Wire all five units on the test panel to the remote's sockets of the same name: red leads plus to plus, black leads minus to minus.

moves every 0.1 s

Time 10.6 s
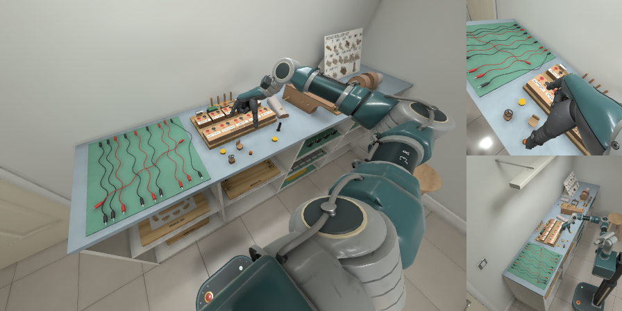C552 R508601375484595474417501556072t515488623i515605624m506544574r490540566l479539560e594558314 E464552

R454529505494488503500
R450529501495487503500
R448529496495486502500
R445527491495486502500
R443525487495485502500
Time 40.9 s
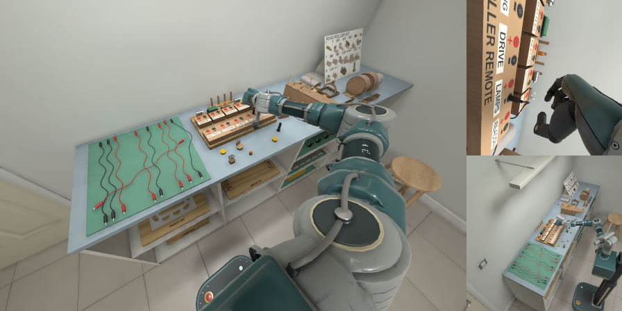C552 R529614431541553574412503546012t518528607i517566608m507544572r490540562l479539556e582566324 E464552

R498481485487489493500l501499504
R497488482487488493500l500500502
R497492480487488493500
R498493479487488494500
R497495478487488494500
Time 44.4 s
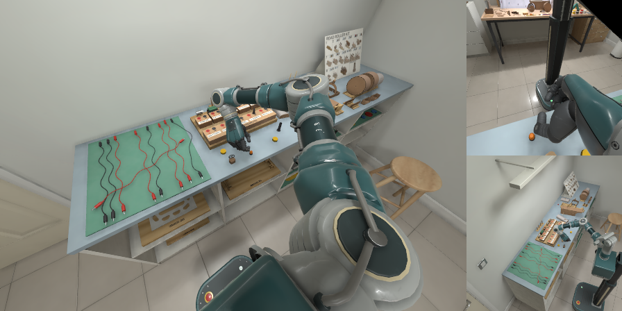C552 R518623361554584495490500400012t518528607i517566608m507543574r490540566l479539559e548556340 E464552

R500501498500500500500
hold
hold
R500499499 B501499500
B501495500
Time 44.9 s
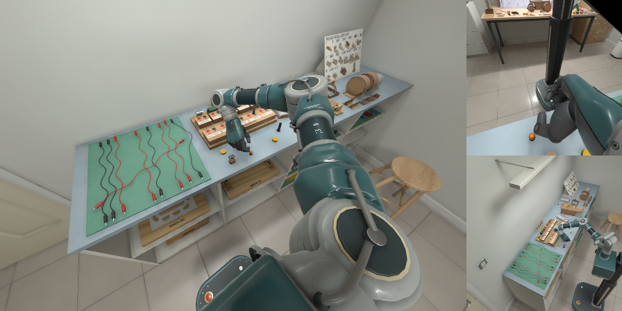C552 R518624361555584495491500400012t518528607i517566608m507543574r490540566l479539559e547557340 E464552

B502489500
B502482500
B503477500
B504473501
B505469501
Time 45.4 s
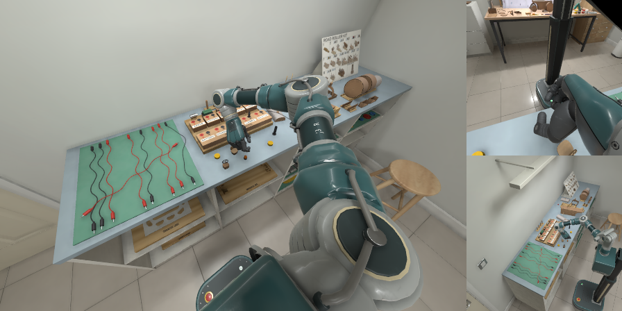C552 R518624361554584495490500400012t518528607i517566608m507543574r490540566l479539559e547557339 E464552

B506464501
B507460500
B507457500
B507455500
B507453501
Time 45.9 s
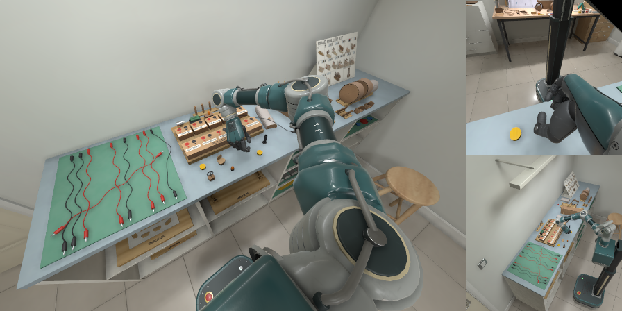C552 R518624361554584495490500400012t518528607i517566608m507543574r490540566l479539559e546557338 E464552

B508451501
B508449501
B508448501
B508448501
B508449500
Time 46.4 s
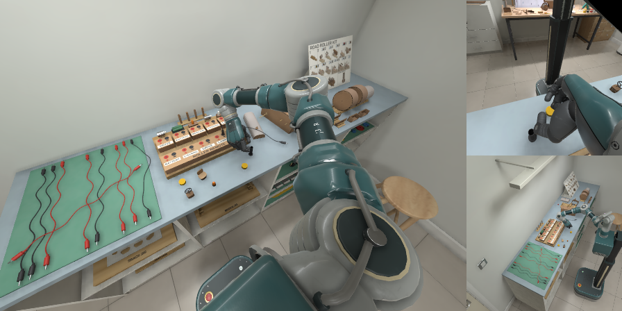C552 R518624361554584495490500400012t518528607i517566608m507543574r490540566l479539559e545557338 E464552

B508450500
B507452501
B507454501
B507456501
B507459500
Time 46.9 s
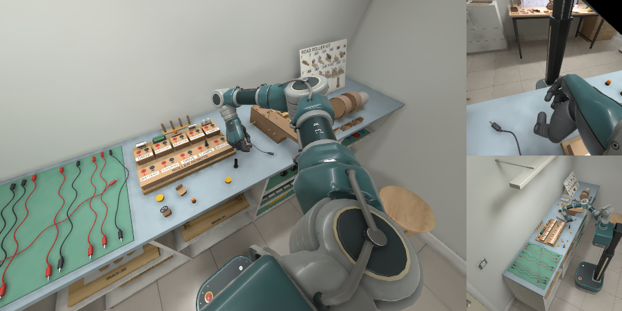C552 R518624361554584495490500400012t518528607i517566608m507543574r490540566l479539559e546557338 E464552

B506463500
B505467500
B504472501
B504476501
B503481500
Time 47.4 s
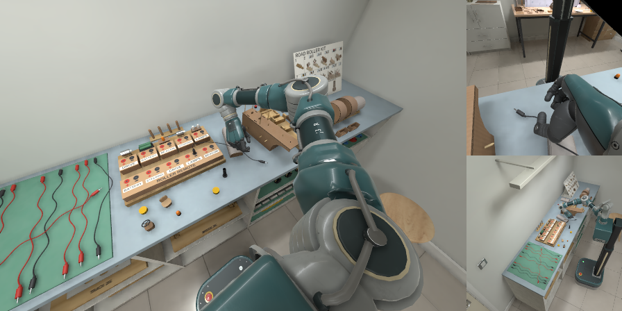C552 R518624360554584495490500400012t518528607i517566608m507543574r490540566l479539559e546557339 E464552

B502486500
B501492500
hold
hold
hold
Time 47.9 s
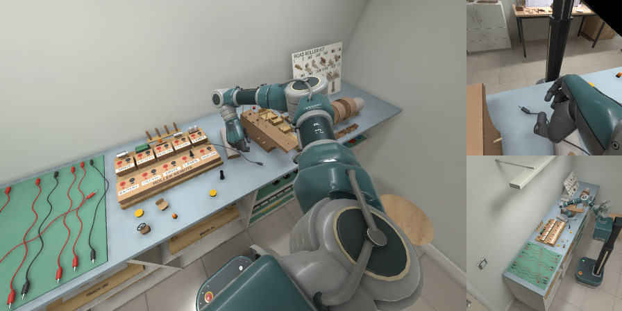C552 R518624361555584495490500400012t518528607i517566608m507543574r490540566l479539559e548557340 E464552

hold
hold
R504507497500502500500
R508514494500504500500
R513522492500506500500
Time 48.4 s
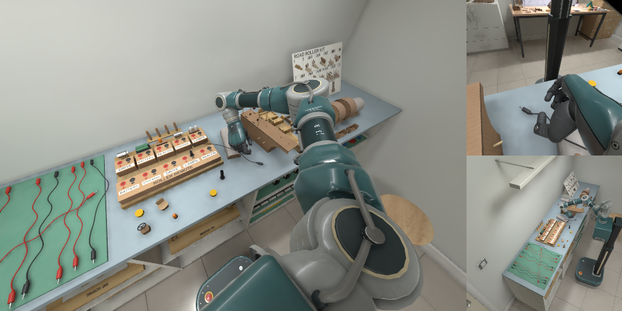C552 R520628359554584493487500401012t518528607i517566608m507543574r490540566l479539559e549558340 E464552

R516526492500508500500
R517528491500509500500
R517528491500508501500
R515527491500507501500
R514525492501507500500e505508498
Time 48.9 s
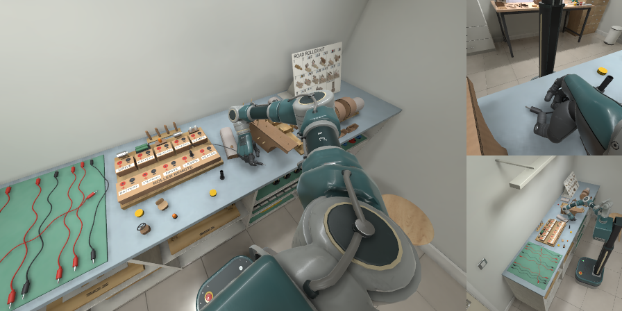C552 R529643355552584484472499404012t518528607i517566608m507543574r490540566l479539559e555565337 E464552

R509520494501505500500
R504514497
R502511498
R501510498
R500506498
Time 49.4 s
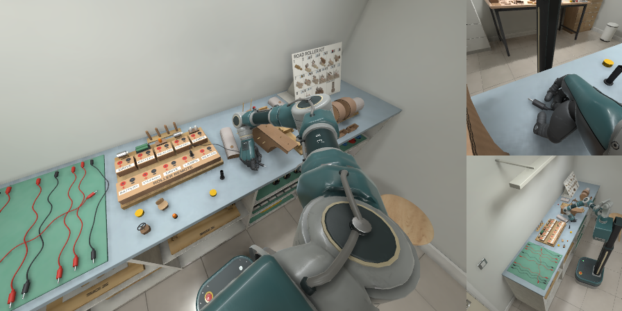C552 R531650355551584483469500405012t518528606i518566607m507543574r490540565l479539559e555567337 E464552

R500506498500500500500t499500500r500500501
Rl500500501
hold
R501504498t498500501
R501501498500502499500i499500501l501500500
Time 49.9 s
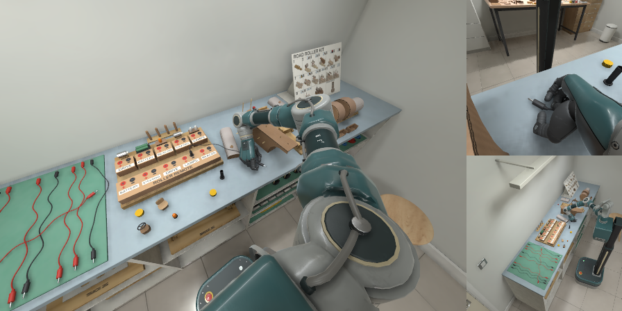C552 R531650355551584483469499405012t518528606i518566607m507544574r490540566l479539560e555568338 E464552

R502498498500504499500
R503497497500510499500t498500501r500500501
R504498496500515499500
R504502496500512499500r500500499
R502505497500506500500r500500499
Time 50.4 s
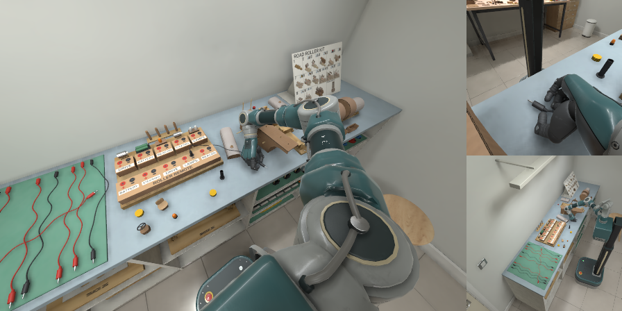C552 R532649353548584474452500412011t517528606i517566608m507544574r490540566l479539560e559568336 E464552

R501505497500503500500
hold
Rt499499501
Ri500501500l499500500
R501503498
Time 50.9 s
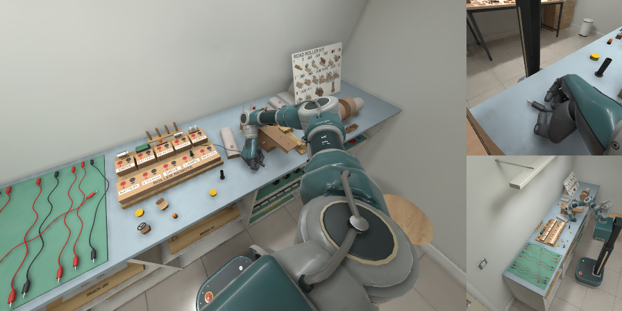C552 R532650354547584473451500413011t517528606i518566607m507544574r490540566l479539560e560568336 E464552

R501497498t499499502
R501490498500499500500
R500483500502499503500l501500500
R497480502504499507500t501500499
R496482505506499511500t501501499
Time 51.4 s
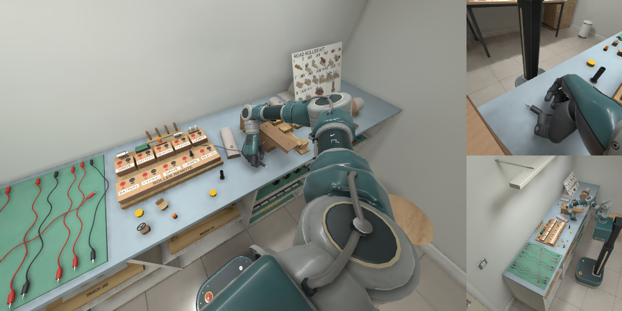C552 R531643354541588477452500412013t517527607i517566607m507544574r490540566l479539560e564565334 E464552

R495485507507498512500e514489495
R495488507506498512500e511491496
R496491505505498510500e509493496
R498495502504499506500e507497497
R499498500
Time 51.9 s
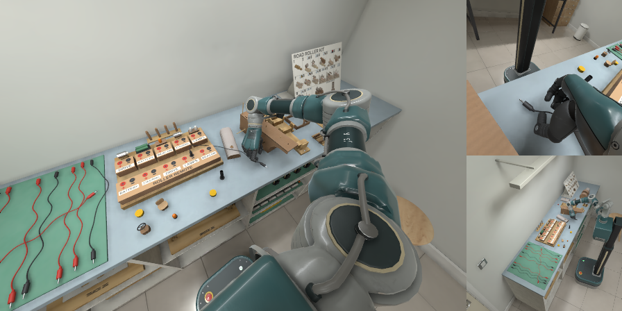C552 R529639358526596487454500411012t517528607i517566607m507544574r490540566l479539560e571560332 E464552

R500499499
hold
hold
hold
R500500498
R500501498
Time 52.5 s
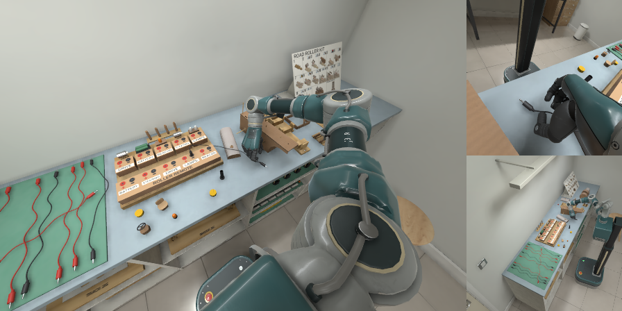C552 R529639358526596487454500411012t517528607i517566607m507544574r490540566l479539560e571560332 E464552

hold
hold
hold
R504506495500505501500
R507512492500509501500
R510516491500511500500
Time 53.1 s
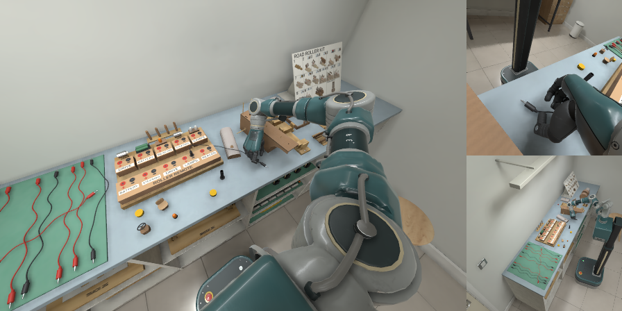C552 R531642356525596485449500414012t517528607i517566607m507544574r490540566l479539560e573561330 E464552

R509517491500512500500
R507516493500509500500
R504513495500504500500
R501511497
R500509498
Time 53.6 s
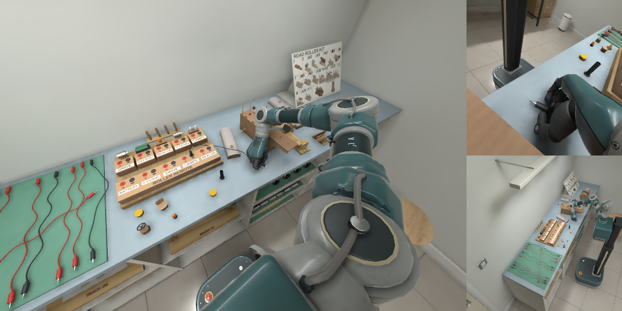C552 R533650354523596482438500421012t518528606i517566607m507544574r490540566l479539560e576564329 E464552

R500506498
R501506498i500500501
Rt499500501
Rt499502500i500498500m500500499r500500499l500500499
Rt499505500i500495499m500500497r500500497l500500497
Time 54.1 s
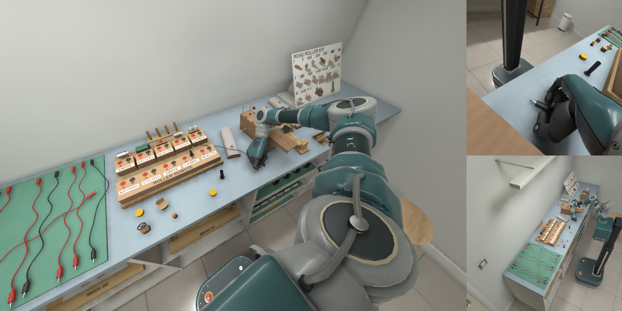C552 R533650355522596482438500421011t518529605i518566607m507544573r490540565l479539559e575564329 E464552

Rt500507499i501493498
Rm500500497r500500497l501500497
Rt500506499i501496499m500500497r500500497
Ri500497500m500500497r500500497l501501498
Rt499503501m500500497r500500497l500500498
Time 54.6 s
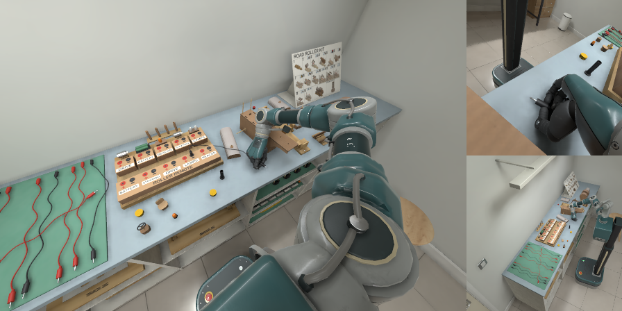C552 R533651354523596482438500421001t519536603i519559604m507544568r490540560l479540555e575564329 E464552

Rt499504501i500497501m500500497r500500497l500500498
Ri500496500m500500497l500500498
R501502498t499504500m500500497r500501498l500501498
R501500498
R501499498t500505499i501495499m500501498l500501499
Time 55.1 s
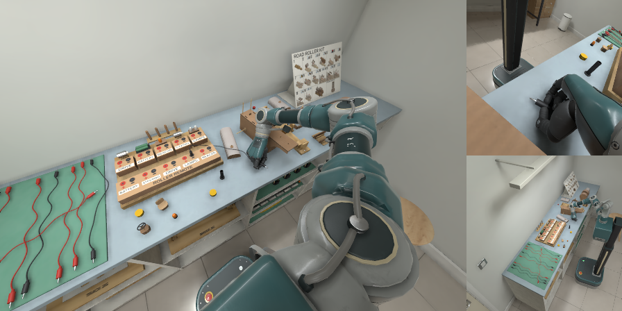C552 R534650354523596482438500421000t518537604i519559606m507544564r491541557l479540552e576564329 E464552

R500499498r499501499l500501499
hold
hold
Rt500506498i501494498r500502499
hold
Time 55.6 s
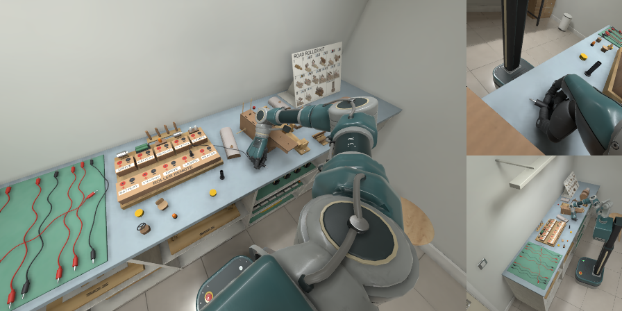C552 R534650354523596482438500421000t518537605i519558606m507545563r490542556l478541551e576564329 E464552

hold
R500494498
R499487499
R496481499502501501500i500495498
R491477499504503501500t500503499i500497499
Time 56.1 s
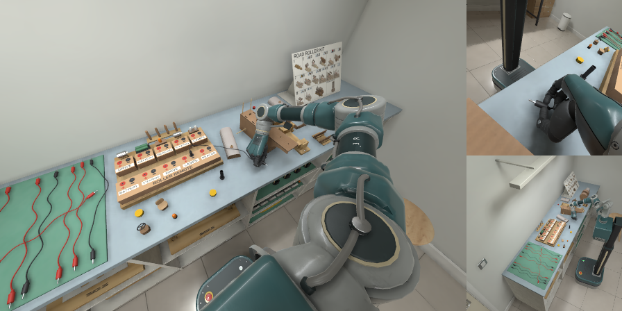C552 R532644354522596483437501422000t518537605i518558607m507545563r490543556l478541551e578562327 E464552

R483468500506505502500t500502500i500498499m500500501r500500501
R477460501509506504500l500500501e512486493
R472455501511507505500m500500502e513485492
R471453500511508504500r500499501e511487493
R470452501511508504500
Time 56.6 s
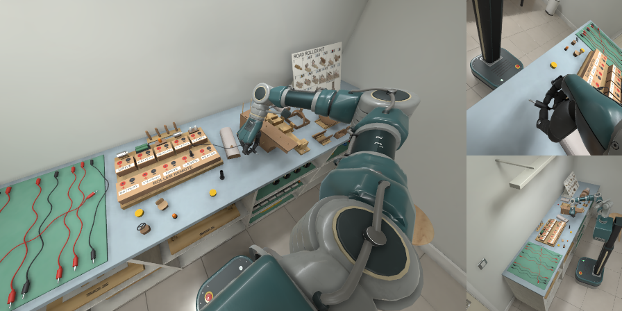C552 R519622356514599498428509431001t517536606i518559607m507545565r490542557l478541552e584555323 E464552

R470452501511508505500
R470453501511508505500
R470453501511508505500
R470453501511508505500
R469454501512508505500
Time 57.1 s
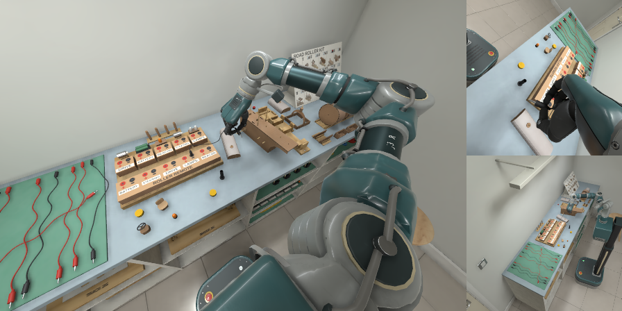C552 R502597358507598518417515446001t517536606i518559607m507545565r490542557l478541552e586551323 E464552

R467456501512508505500
R463458501512508505500e487487509
R460461502511508504500e481483512
R458463502511508504500
R456466502512508505500
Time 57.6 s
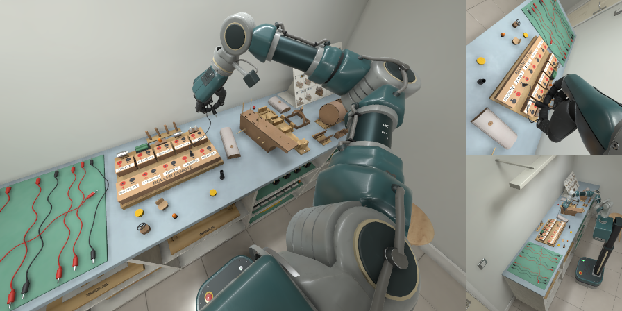C552 R481575360503593537409518463001t517536606i518559607m507545565r490542557l478541552e577543328 E464552

R454468502512508505500t501504498l501500501
R454469504513508505500t501505498i501496499m500500499r500501500l501500500
R457470509513508506500t501505497i501495498r500501499
R467474519514509506500t501506497m500500498l500500499
R481480530515510506500i501494497e486491503
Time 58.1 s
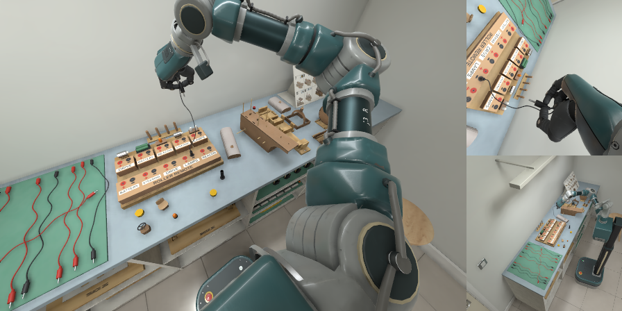C552 R460560368503582558403516482000t518537605i518559608m507545563r490543557l478541552e561535335 E464552

R499492539515509506500t501507497i501493497r499500499e500500500
R513505544514509506500e512510498
R517525538512508505500i501493496e516518498
R514541528511507504500e516522498
R507552515509506503500e512523499
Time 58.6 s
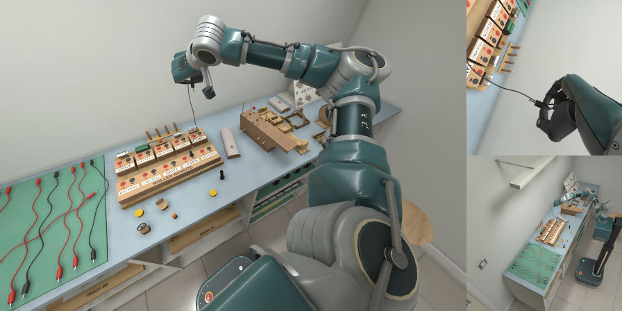C552 R465570388506567574400509500000t518537606i518558608m507545563r489543556l478541551e564540334 E464552

R503556505508504503500
R501557500507504502500
R501557499506504502500t501505498i501495498r500501499l500501499
R500556499506504502500t500503499i500497499r500501500
R500556500506503502500m500500501r500500501l501500501
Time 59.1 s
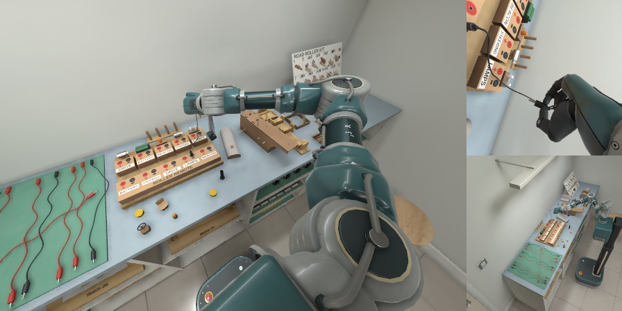C552 R466601390509559580400504509000t518537606i518558608m507545563r490543556l478542551e565554335 E464552

R500554500506503502500e492526502
R499551501506503502500i501497498m500500502r500499501e489525502
R493538504504502502500
R487526508502502501500
R483515510
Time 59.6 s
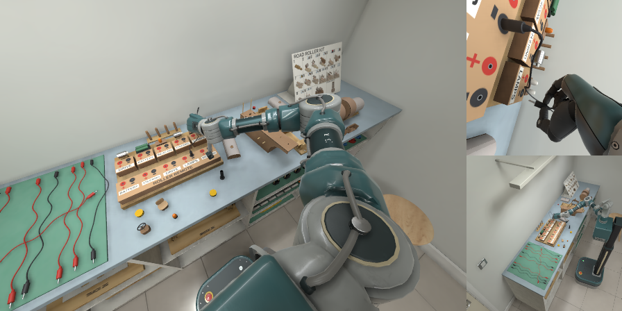C552 R462622393512554583401501514000t517537606i519559608m507545565r490542557l479542552e558566336 E464552

R483509509501500500500l500499501
R490503505i500496498
Ri500497498
hold
hold
